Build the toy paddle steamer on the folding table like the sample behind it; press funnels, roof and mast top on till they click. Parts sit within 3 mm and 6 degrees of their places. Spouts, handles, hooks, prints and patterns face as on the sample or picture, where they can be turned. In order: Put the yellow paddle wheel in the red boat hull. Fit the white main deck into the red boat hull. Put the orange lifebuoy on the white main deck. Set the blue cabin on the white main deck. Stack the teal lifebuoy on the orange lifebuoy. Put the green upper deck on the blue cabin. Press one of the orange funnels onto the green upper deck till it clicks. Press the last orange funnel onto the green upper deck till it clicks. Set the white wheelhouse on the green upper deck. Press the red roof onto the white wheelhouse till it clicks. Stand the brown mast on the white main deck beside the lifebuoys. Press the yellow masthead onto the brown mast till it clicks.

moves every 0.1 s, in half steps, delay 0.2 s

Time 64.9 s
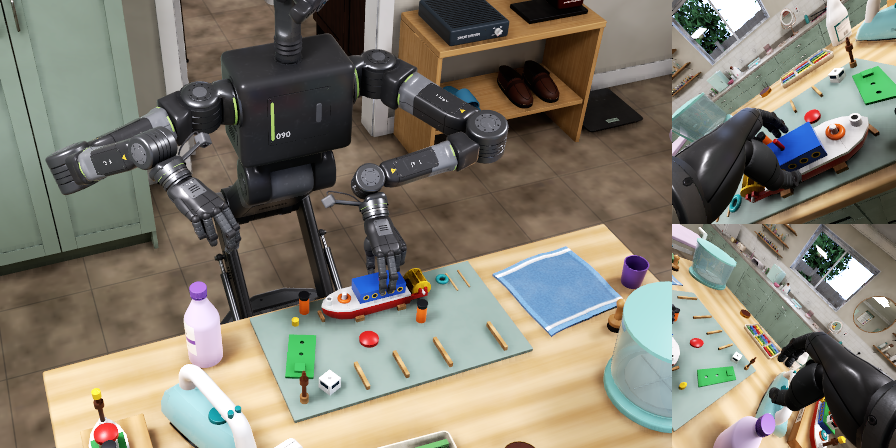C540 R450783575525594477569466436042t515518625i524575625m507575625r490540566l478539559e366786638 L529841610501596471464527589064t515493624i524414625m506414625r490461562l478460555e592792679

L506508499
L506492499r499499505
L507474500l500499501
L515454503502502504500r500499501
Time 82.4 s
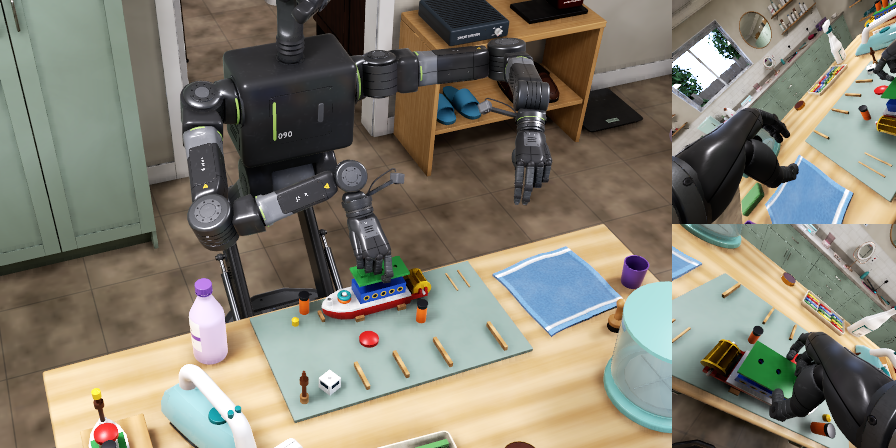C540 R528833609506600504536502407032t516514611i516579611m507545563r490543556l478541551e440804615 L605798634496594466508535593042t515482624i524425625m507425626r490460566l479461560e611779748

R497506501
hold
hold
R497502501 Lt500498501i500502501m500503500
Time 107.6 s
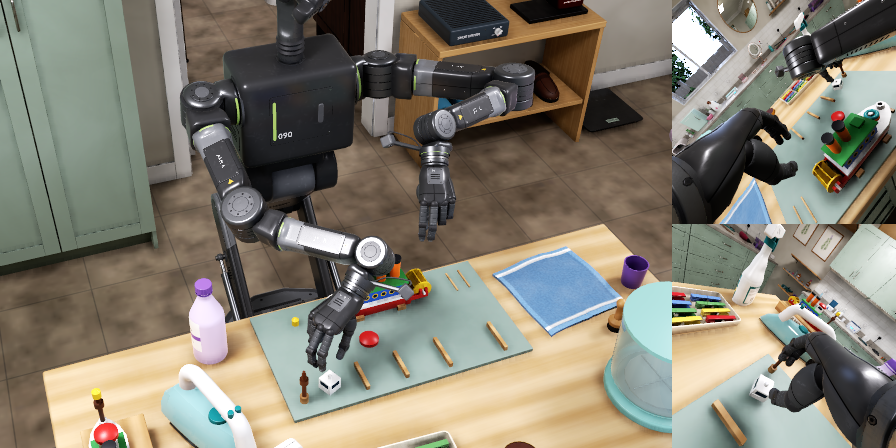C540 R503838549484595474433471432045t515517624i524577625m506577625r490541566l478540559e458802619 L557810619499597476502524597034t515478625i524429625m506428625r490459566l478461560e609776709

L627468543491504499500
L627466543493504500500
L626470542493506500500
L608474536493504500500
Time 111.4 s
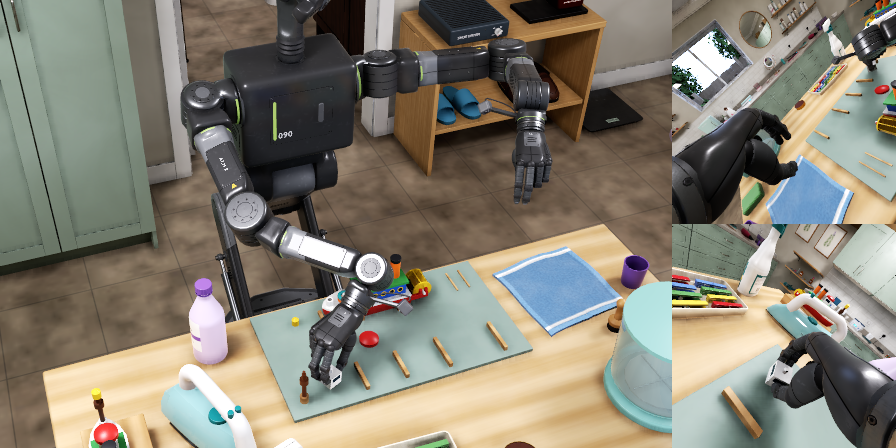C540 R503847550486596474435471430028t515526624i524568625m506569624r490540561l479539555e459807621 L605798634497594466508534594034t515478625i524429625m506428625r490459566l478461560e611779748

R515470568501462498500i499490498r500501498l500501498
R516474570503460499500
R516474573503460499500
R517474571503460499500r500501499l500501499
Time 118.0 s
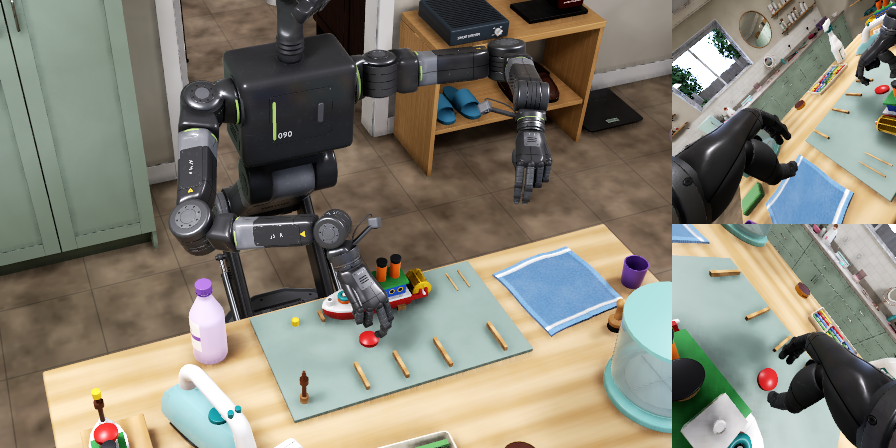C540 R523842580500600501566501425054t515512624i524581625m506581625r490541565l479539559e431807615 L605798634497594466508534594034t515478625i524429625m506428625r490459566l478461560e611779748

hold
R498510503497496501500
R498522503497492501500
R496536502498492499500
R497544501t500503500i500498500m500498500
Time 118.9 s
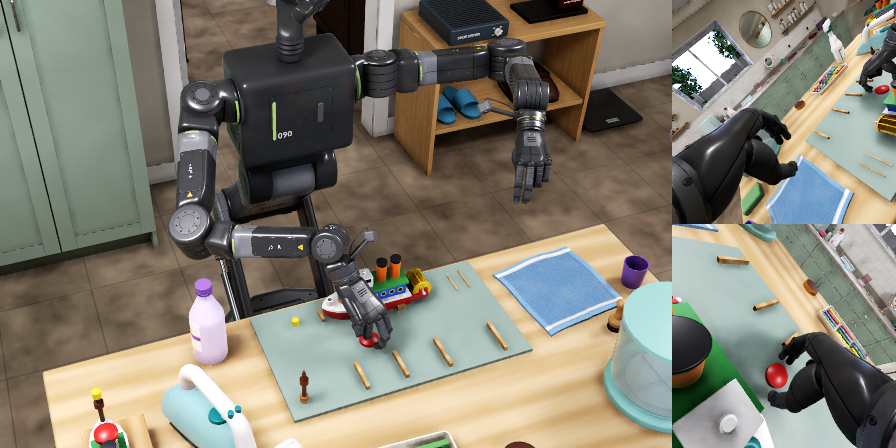C540 R523852580500600499570500428050t515515624i524580625m506580625r490541565l479539559e429812616 L605798634497594466508534594034t515478625i524429625m506428625r490459566l478461560e611779748

Rt500499500
Rt501502500i500497500m500497500
Rt501508500i500492500m500492500
Rt501502500i500499500m500499500
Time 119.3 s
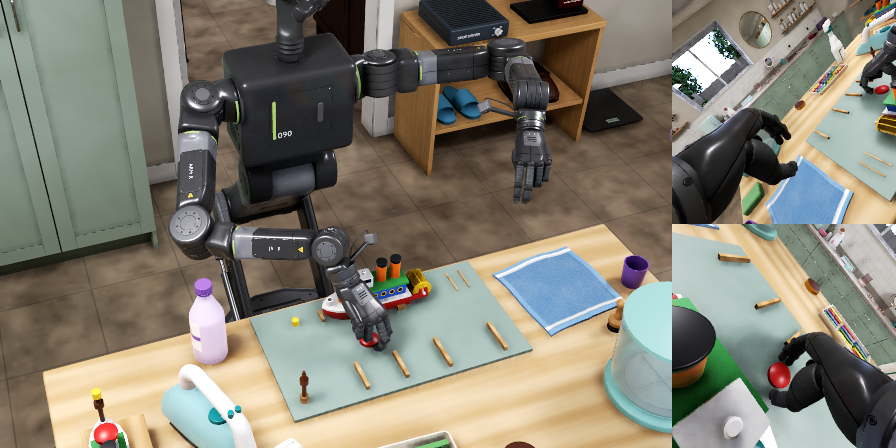C540 R523853580500600499570500428048t514516624i524579625m506578625r490541565l479539559e429813617 L605798634497594466508534594034t515478625i524429625m506428625r490459566l478461560e611779748

Rt501507499i500498499m500498499r500500499
R497504501500500500500t501512498i500496499m500496498r500500497l501501498
Rt501514498i500494499m500494499
Rr500500497l501500497
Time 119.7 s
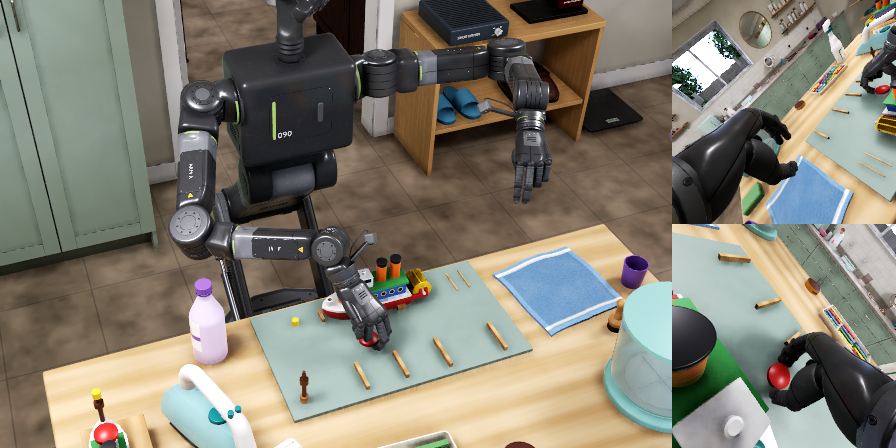C540 R523853580500600500570500428041t515519624i524574625m506574625r490541565l479539559e429813617 L605798634497594466508534594034t515478625i524429625m506428625r490459566l478461560e611779748

Rr500500497l500500497
R496502499i499495500m500495499
R497492501r500500497l500500498
R496478502t501511498l500501498e497486493
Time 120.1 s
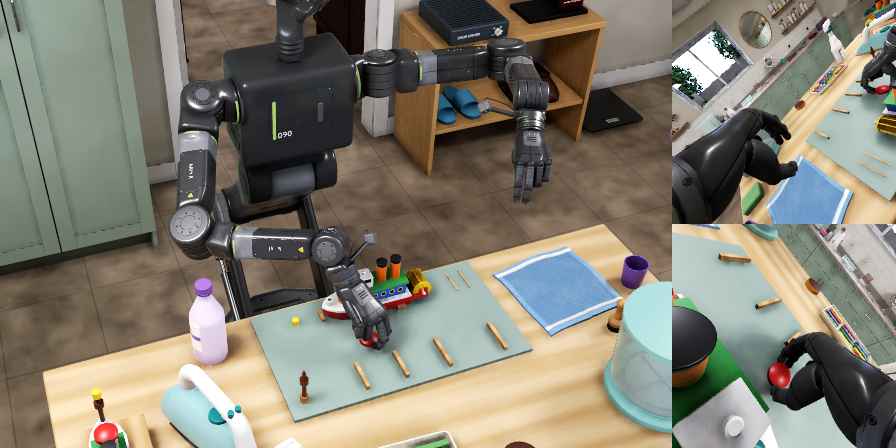C540 R523853580500600500570500428036t515522624i524573625m506573625r490541562l479539556e430813617 L605798634497594466508534594034t515478625i524429625m506428625r490459566l478461560e611779748

R496450509i499494499m500494499r500501497l500501498e498474489
R495426518e499466487
R495406530500502500500r500501498l500501498
R492400541
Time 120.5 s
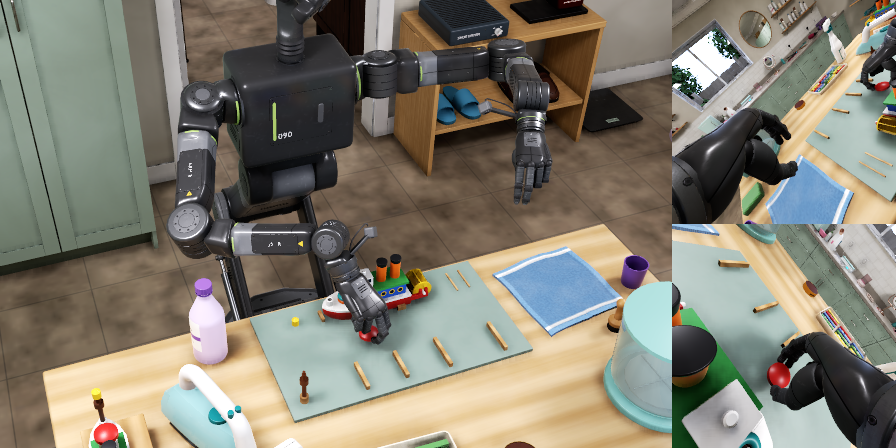C540 R523847582500600500570500428036t515522624i524573626m506572625r490541558l479540553e429810616 L605798634497594466508534594034t515478625i524429625m506428625r490459566l478461560e611780748

R491406554500504500500
R490416565500504500500m500495498r499501499l500501499
R489434574500504500500
R489454574500504500500
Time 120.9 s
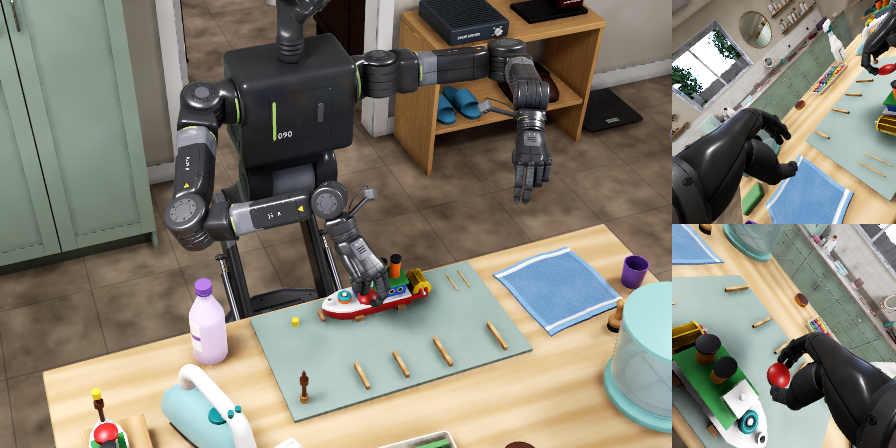C540 R522828591500600499568499427036t515522624i523572625m506572625r490542557l478541551e429803613 L605798634497594466508534594034t515478625i524429625m506428625r490459566l478461560e611780748

R491484561e506490499
R494508542502502501500
R494524520
R496528507
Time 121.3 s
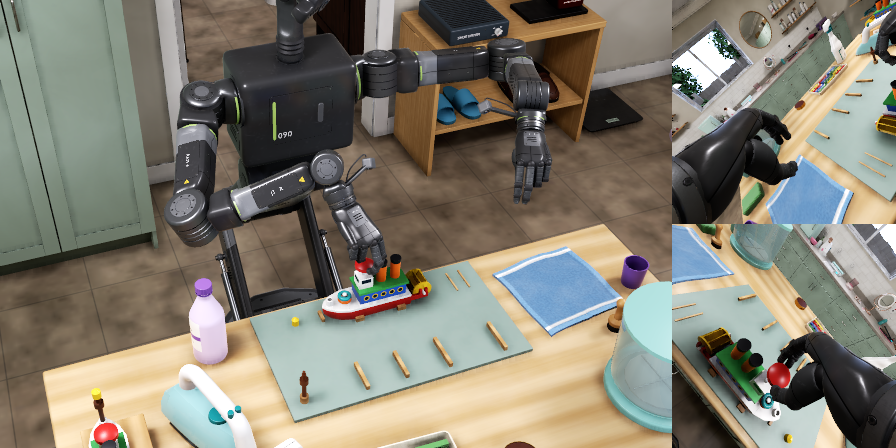C540 R520821604500600499566499425036t515522624i523572625m506572625r489543556l478542551e430799612 L605798634497594466508534594034t515478625i524429625m506428625r490459566l478461560e611780748

R497518501
hold
hold
hold
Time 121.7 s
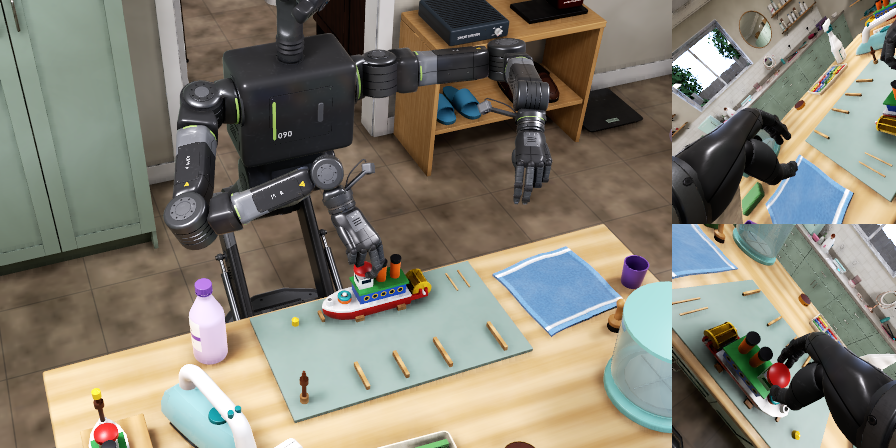C540 R520825606500600500566500425036t515522624i523572625m506572625r489543556l478542551e429802613 L605798634497594466508534594034t515478625i524429625m506428625r490459566l478461560e611779748

R500498500501500498500
R501498498502500497500
R498500499502500497500
R497504501
R497508501
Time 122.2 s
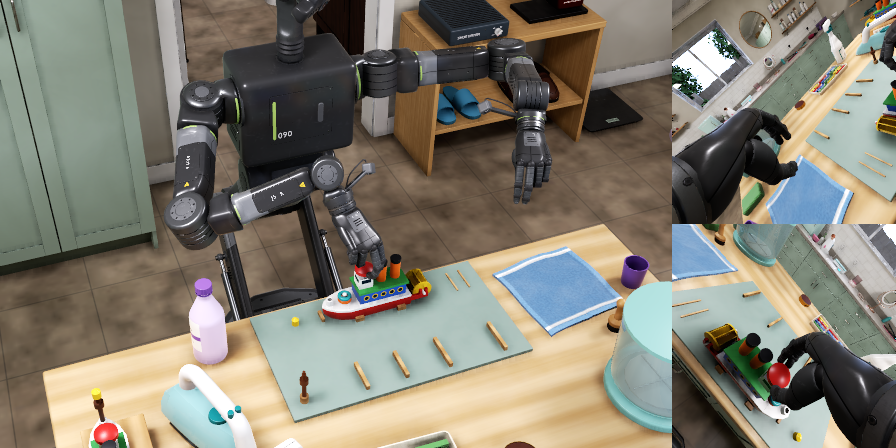C540 R521825605501600501566500425036t515522624i523572625m506572625r489543556l478542551e429802613 L605798634497594466508534594034t515478625i524429625m506428625r490459566l478461560e611779748

R497508501
R497506501
hold
hold
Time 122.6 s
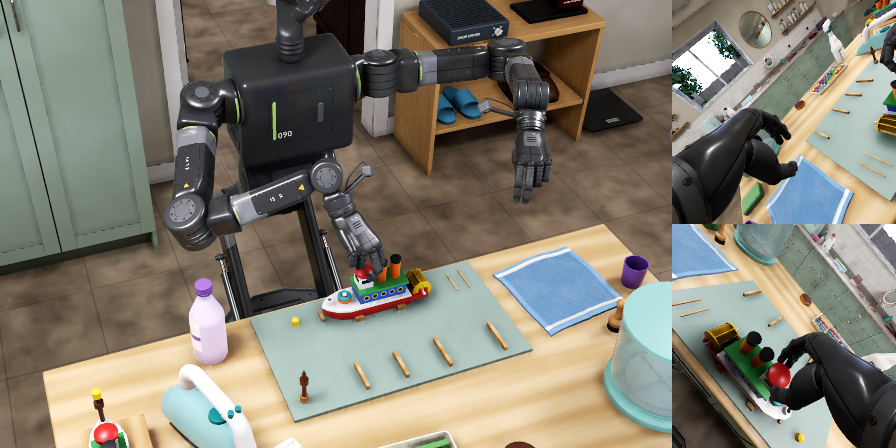C540 R521827605501600501566500425036t515522624i523572625m506572625r489543556l478542551e429803613 L605798634497594466508534594034t515478625i524429625m506428625r490459566l478461560e611779748

hold
R497502501t500505499i500497499m500498499
R497506501m500498500r501498510l501497509
R497506501t502519496i499491498m500492498r501498508l501498507
Rt503532490i498485496m500486495r500499503l501499503
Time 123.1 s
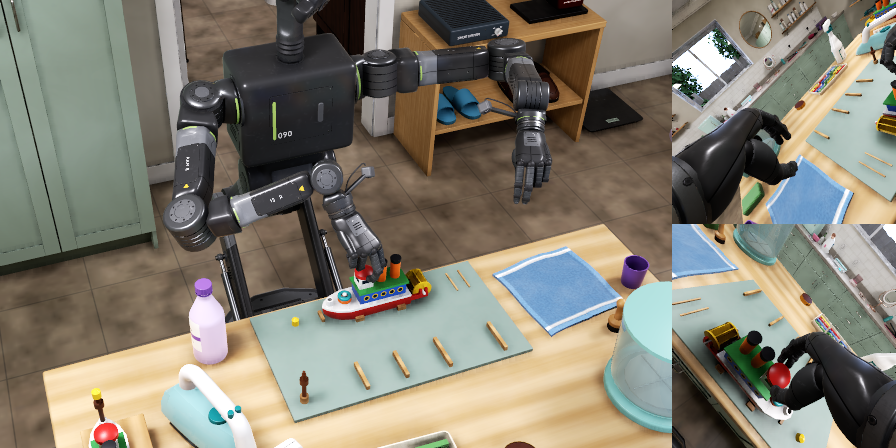C540 R521828605501600501566500425036t515521624i524572625m506572625r490542556l478542551e428804613 L605798634497594466508534594034t515478625i524429625m506428625r490459566l478461560e611779748

Rt504536488i498482496m500484495r500500497l501501498
hold
Rm500484495r500500497l500501498
R497502501l500500498
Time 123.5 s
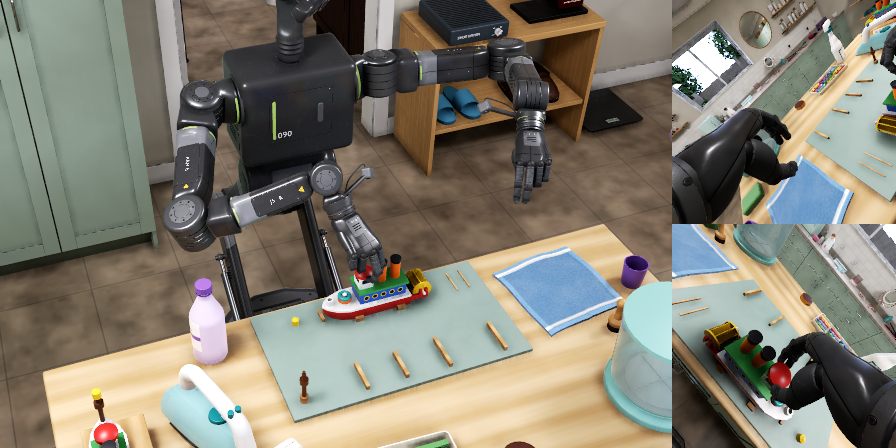C540 R521828605501600501566500425033t515523624i524572625m506572625r490541561l479540555e428804614 L605798634497594466508534594034t515478625i524429625m506428625r490459566l478461560e611779748

R497506501t503533488r500501497l500500498
R497512501
R496516502t503531489i498484496m499485495l500501498
R496522502r499501498
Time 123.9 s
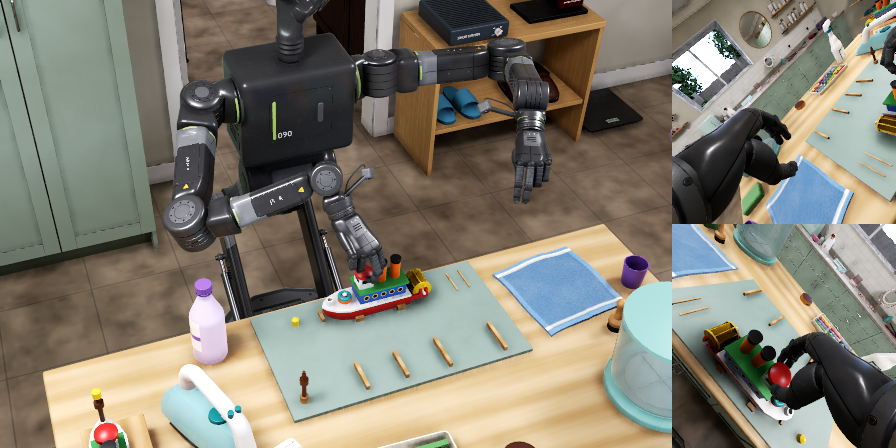C540 R521829605502600500566499425033t515524624i524571625m506571625r490541558l479540553e428804614 L605798634497594466508534594034t515478625i524429625m506428625r490459566l478461560e611779748

R496526502t503530490m499486495
R497528501i498485496r499501499l500501499
R497528501r500501499
Rt503531489
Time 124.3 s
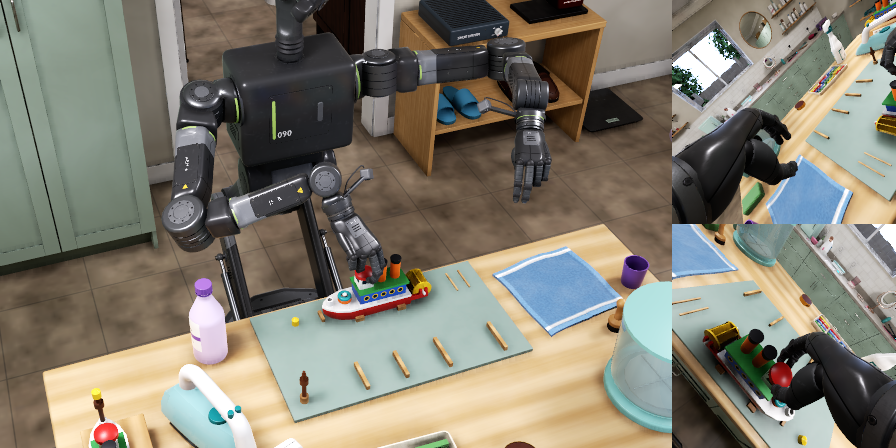C540 R521829606503600499566498425032t515524624i524571625m505571624r490542556l478541551e428805614 L604798634497594466508535593034t515478625i524429625m506428625r490459566l478461560e611779748

R496518499t504532488i498485496m501486496
R496508499
R497502501t504533488i497484496m500485496
R497498501
R497498501
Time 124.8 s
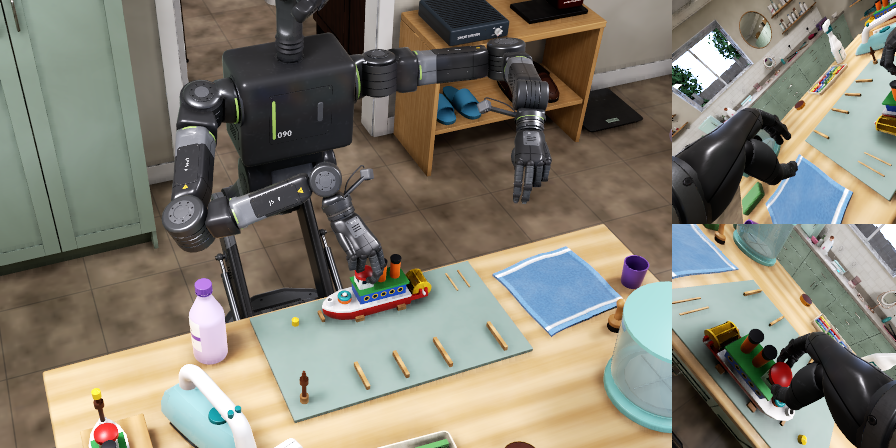C540 R521829605502600500566498425032t515524624i525570625m506571624r490543556l478542551e428805614 L605798634497594466508534594034t515478625i524429625m506428625r490459566l478461560e611780748

Rt503531489
hold
Rt502526492i498486497m501487496
Rt501520495i499489498m501490497r500501500
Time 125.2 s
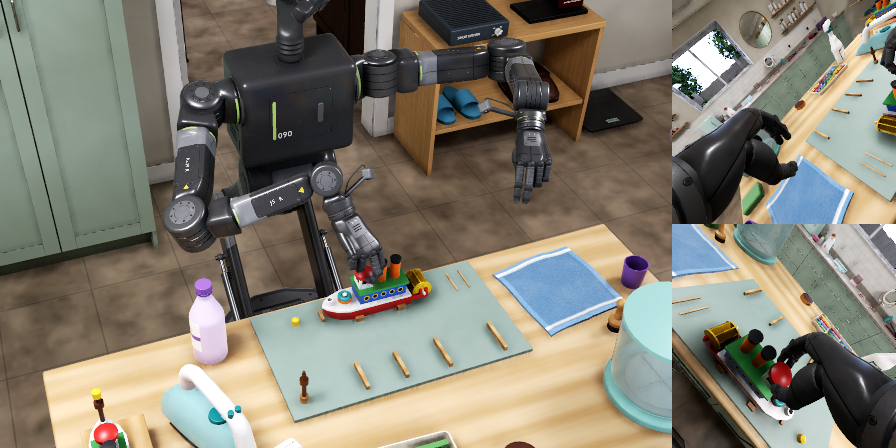C540 R521829605501600501566500425032t515524624i524571625m505572625r490543556l478542551e428805614 L605798634497594466508534594034t515478625i524429625m506428625r490459566l478461560e611779748

Rt502521494
R496502502t502524493i498487497m500488496
Rt501513497i499494498m500494498
R496502502t499500500i499500500m500499500r500499500
Rt500499500i500501500m500501500
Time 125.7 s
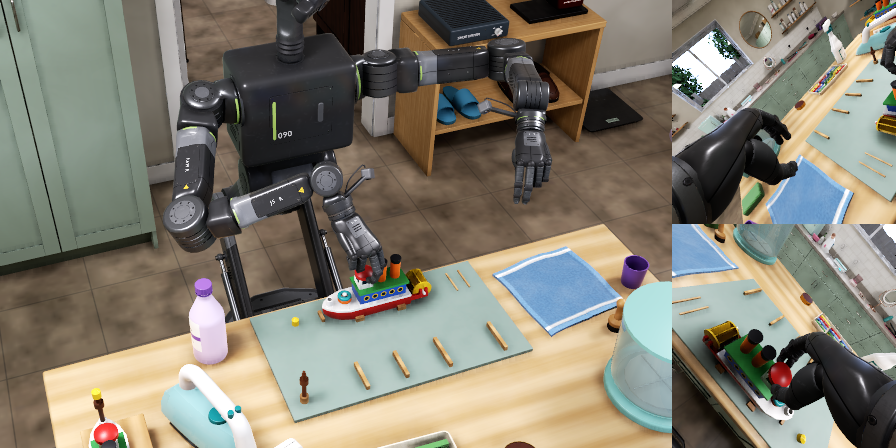C540 R521829605501600501566500425033t515524624i525571625m506572625r490543556l478542551e428804614 L605798634497594466508534594034t515478625i524429625m506428625r490459566l478461560e611779748

Rt500499500i500502500m500502500
Rt500499500i500502500m500502500
Rt500498500i500503500m500503500
Rt500490500i499509500m500508500r500499504l500498503
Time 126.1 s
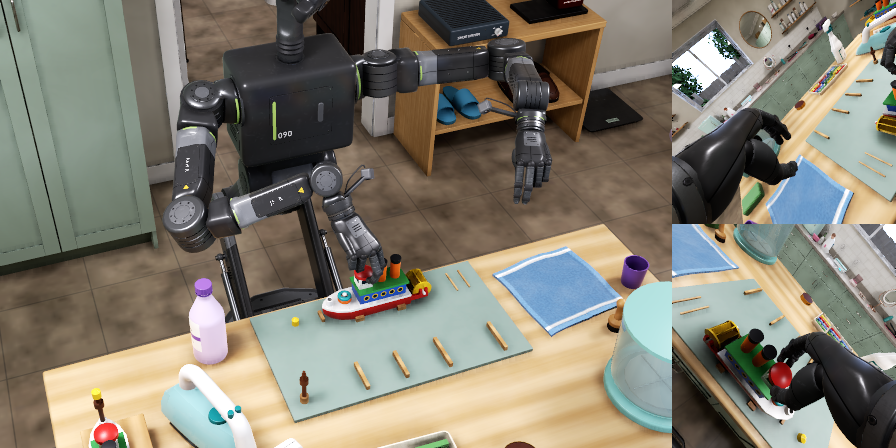C540 R521829606501600501566500425036t515521624i524573625m506573625r490542556l478542551e428805614 L605798634497594466508534594034t515478625i524429625m506428625r490459566l478461560e611779748

Rt500492500r500499503l500499503
Ri499505500m500504500r500498507l501498506
Rr500499505l500500503
Ri500499500l500500503
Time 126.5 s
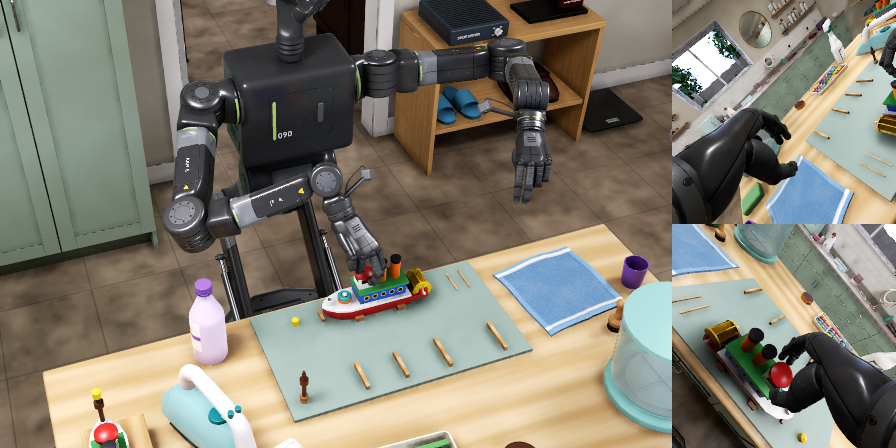C540 R520829605501600501566500425051t515514624i524581625m506580625r490541558l478541553e428805614 L605798634497594466508534594034t515478625i524429625m506428625r490459566l478461560e611779748

Rr500500502l500500502
Rr500500502
Rr500500502
R497496501r500500502l500500501
hold
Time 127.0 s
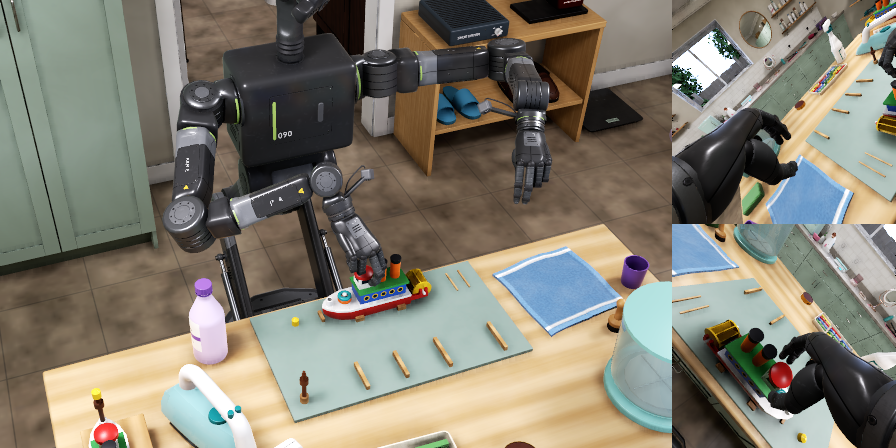C540 R520829605501600501566500425054t515512624i524581625m506581625r490540564l478540558e428805614 L605798634497594466508534594034t515478625i524429625m506428625r490459566l478461560e611779748

R495488497500502500500
R492474490498504499500l501499501
R484466473498510499500t500506500i500494500m500495500
R474468449497518498500t500511500i500489500m500490500
